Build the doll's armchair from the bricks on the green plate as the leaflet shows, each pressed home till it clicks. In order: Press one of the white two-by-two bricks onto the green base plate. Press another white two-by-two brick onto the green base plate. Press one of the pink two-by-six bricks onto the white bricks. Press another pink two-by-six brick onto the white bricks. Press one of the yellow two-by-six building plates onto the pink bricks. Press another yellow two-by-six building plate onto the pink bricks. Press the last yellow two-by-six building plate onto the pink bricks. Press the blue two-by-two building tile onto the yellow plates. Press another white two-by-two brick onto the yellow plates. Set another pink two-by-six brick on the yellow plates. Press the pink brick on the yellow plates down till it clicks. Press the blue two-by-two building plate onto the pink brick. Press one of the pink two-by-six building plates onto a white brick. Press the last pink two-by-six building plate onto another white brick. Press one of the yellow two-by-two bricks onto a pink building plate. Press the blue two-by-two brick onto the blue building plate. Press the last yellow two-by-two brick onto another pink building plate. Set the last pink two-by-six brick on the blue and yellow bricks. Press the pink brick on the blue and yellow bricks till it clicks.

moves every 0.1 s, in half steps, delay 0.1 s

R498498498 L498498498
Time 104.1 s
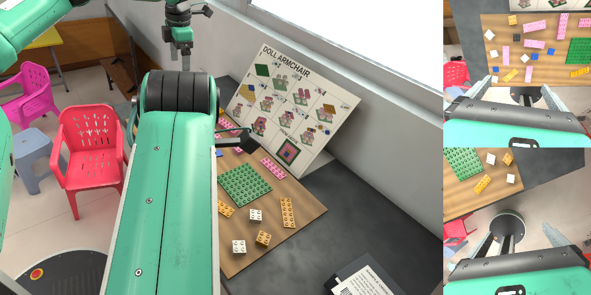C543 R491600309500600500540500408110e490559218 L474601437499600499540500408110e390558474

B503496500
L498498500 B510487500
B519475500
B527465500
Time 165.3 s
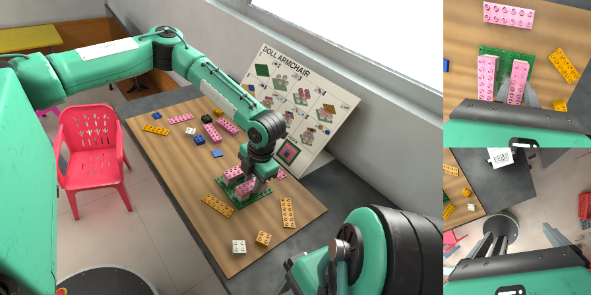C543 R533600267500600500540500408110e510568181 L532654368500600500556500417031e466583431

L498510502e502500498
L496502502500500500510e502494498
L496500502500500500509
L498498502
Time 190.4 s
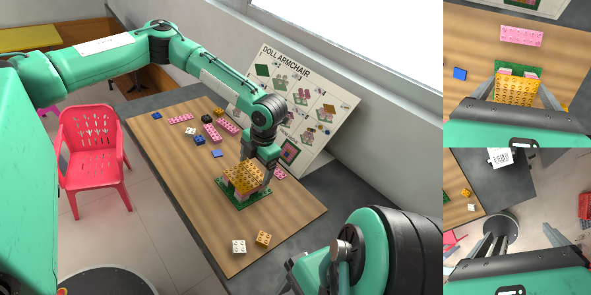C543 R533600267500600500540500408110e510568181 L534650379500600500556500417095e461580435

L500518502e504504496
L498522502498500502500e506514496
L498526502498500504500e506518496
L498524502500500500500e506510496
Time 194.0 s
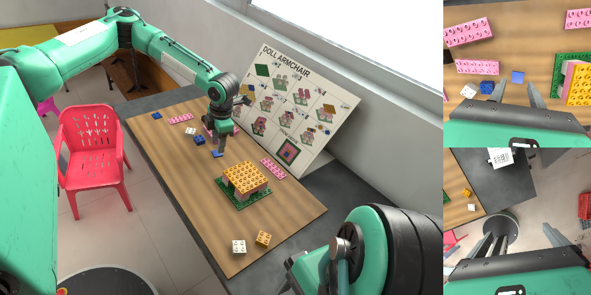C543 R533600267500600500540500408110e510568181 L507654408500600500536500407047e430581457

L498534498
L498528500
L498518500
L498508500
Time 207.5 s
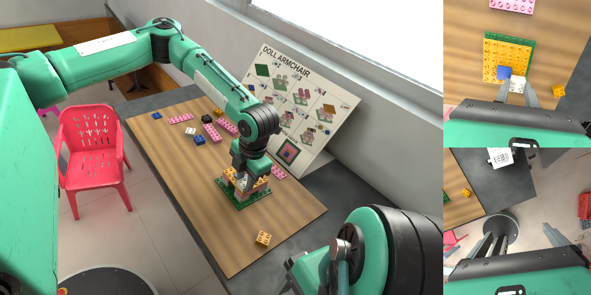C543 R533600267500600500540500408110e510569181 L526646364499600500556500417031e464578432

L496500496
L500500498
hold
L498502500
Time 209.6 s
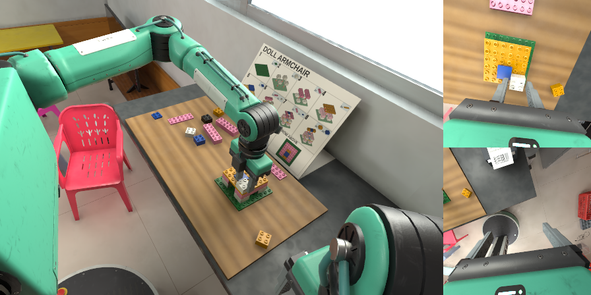C543 R534600267500600500540500408110e510568181 L526644363500600500556500417040e464576432

L466460547500520500500
L452482574500526500500
L443506589500526502500e427504564
L439520593500526502500e421508562
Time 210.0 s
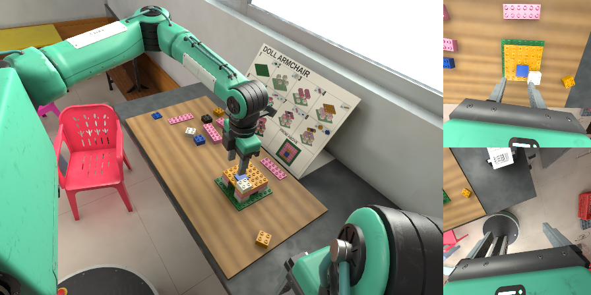C543 R533600267500600500540500408110e510568181 L518638375500600500542500409048e456573440

L441518591500526500500e416512559
L439518593500526500500e410514555
L437518593500526502500e410518549
L439518593500524502500e411516541
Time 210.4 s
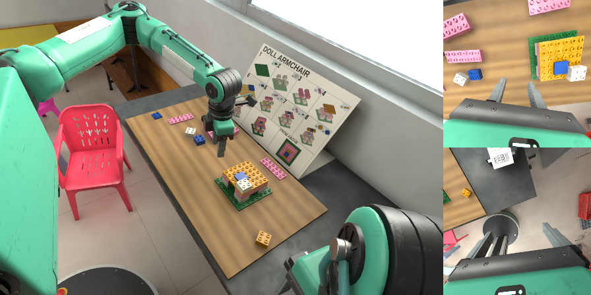C543 R533600267500600500540500408110e510568181 L505642395500600500524500403048e437575453

L439518593500524500500e405514538
L439518593500526500500e408514529
L441518591502526500500e406512525
L444518583502526500500e419514516
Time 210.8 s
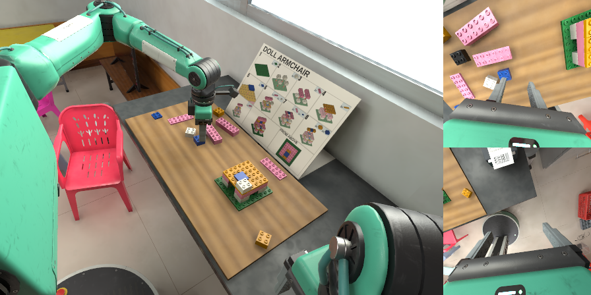C543 R533600268500600500540500408110e510568181 L492647415500600500505500400048e415578462

L452516574500526502500e429510512
L464522555500526502500
L477526534502524500500
L489516515502514500500
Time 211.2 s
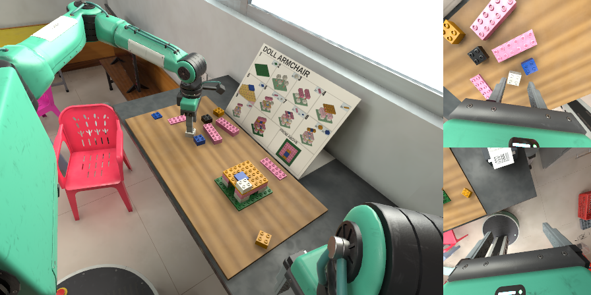C543 R533600268500600500540500408110e510569181 L483651430500600500485500401048e399581465

hold
hold
L500498498500500500500
hold
L498502500
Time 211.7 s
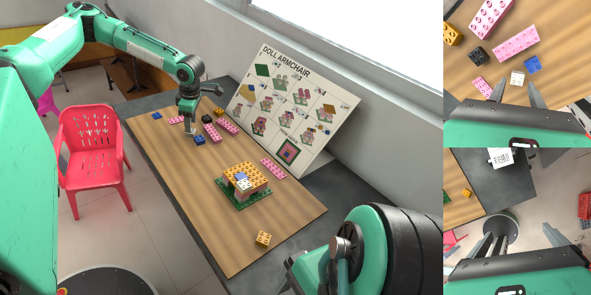C543 R533600268500600500540500408110e510568181 L482653431500600500481500402048e397582465

L498514500
L500524500500498500500
L500526498
L498524498
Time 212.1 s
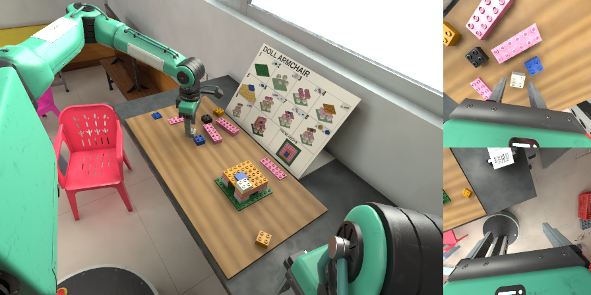C543 R533600268500600500540500408110e510568181 L482656431500600500482500402048e398583465

L498516498
L498506500
hold
L498500500
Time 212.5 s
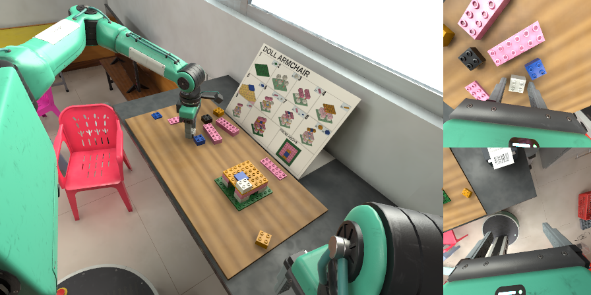C543 R533600268500600500540500408110e510568181 L482660431500600500482500402048e399584465

L498500498500500500460
L498498498500500500460
L498498500500500500466
L498498500
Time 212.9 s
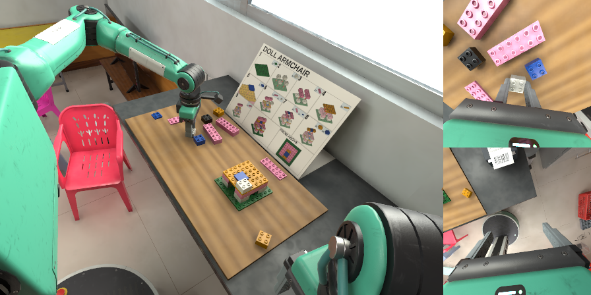C543 R533600268500600500540500408110e510568181 L482660431499600500482500402031e399584465

L498496500
L498482498
L500464498
L503448492500510498500
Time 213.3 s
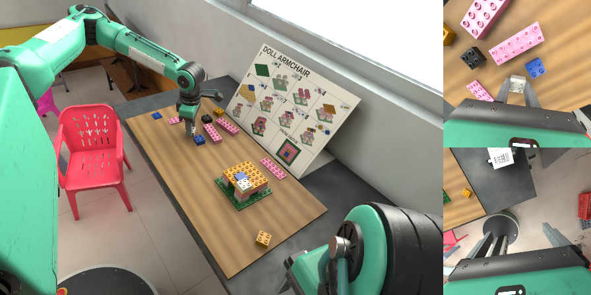C543 R533600268500600500540500408110e510568181 L482657431499600500482500402031e398584465

L510442479500522500500
L524452454500526500500e544478495
L543466430500526500500e571480490
L550474418500526500500e589482483
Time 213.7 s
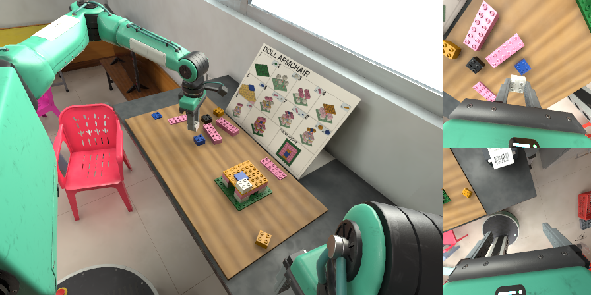C543 R533599268500600500540500408110e510568181 L487647424500600500467500405031e402580464

L550478416500526500500
L550476416500526500500
L548476416500526500500
L548478416500526500500e588482465
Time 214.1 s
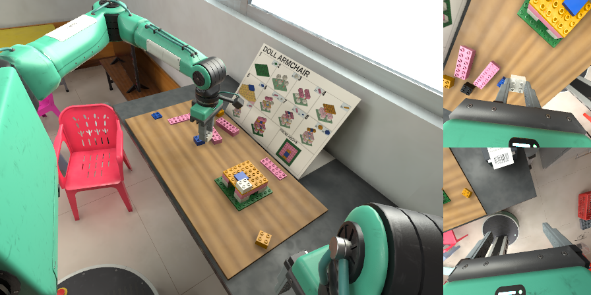C543 R533600268500600500540500408110e510568181 L498642406499600500449500414031e421577460

L550478418500526498500
L550476418500528498500
L548478420500528500500
L543488428500526500500
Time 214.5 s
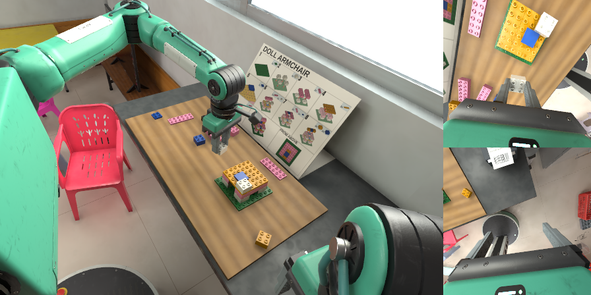C543 R533600267500600500540500408110e510568181 L509638388500600500433500426031e439574452

L534498443500526498500
L521512464500526498500e534502475
L511520481500524500500
L502512494500514500500
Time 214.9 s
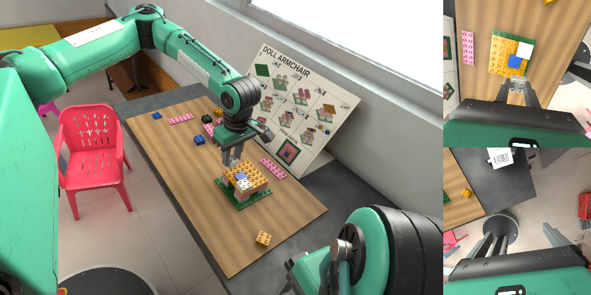C543 R534600267500600500540500408110e510568181 L516639377500600501420500440031e451573443

L498504498
hold
hold
L496504502
L496512504
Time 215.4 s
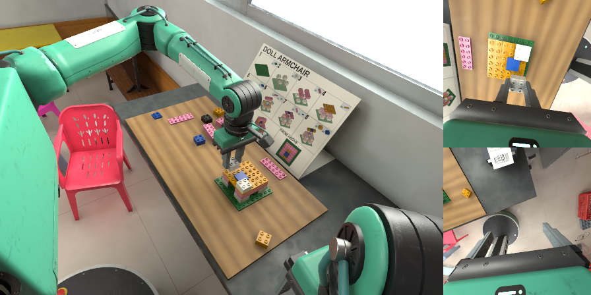C543 R533600267500600500540500408110e510569181 L516640376500600501417500444031e453574443

L496522504
L498526500
L498522498
L500514498
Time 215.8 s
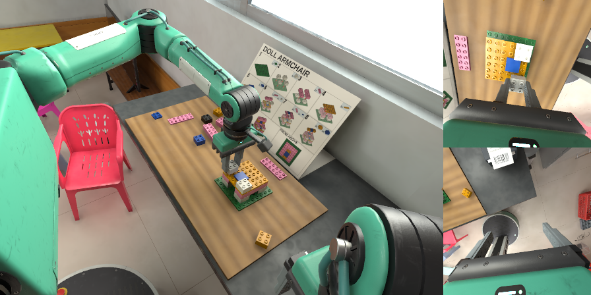C543 R533600267500600500540500408110e510569181 L516644377500600501417500444031e453577443

L500506498
L500500498
L498498496
L496498498
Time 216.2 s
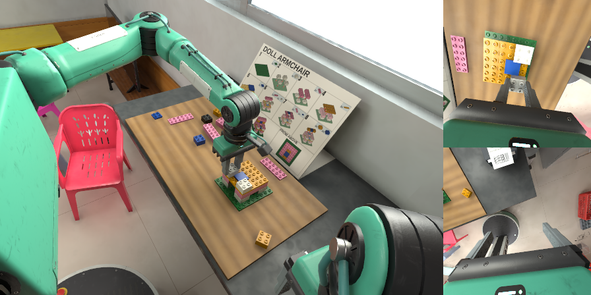C543 R533600267500600500540500408110e510569181 L517646376500600501417500444031e453578442

L498498502
L500498504
L498500504
L494500502
